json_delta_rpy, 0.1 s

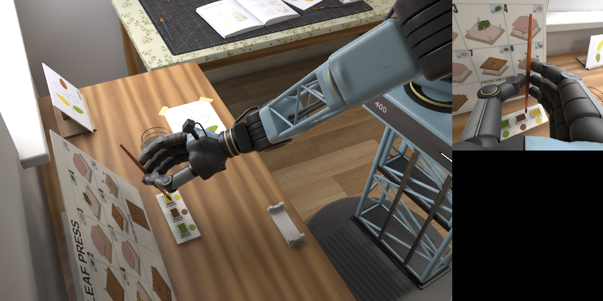R 706 -200 152, 81 -41 -41, -45 -90 0, 4, tips 0 -14 176, 30 13 178, 0 13 177, -30 13 178. Camera 925 460 910, -37 -60 -71, -85 52 1

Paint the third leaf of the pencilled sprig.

{"arm": {"position": {"x": 0.5, "y": 1.6, "z": -2.0}, "grip": 0.00}}
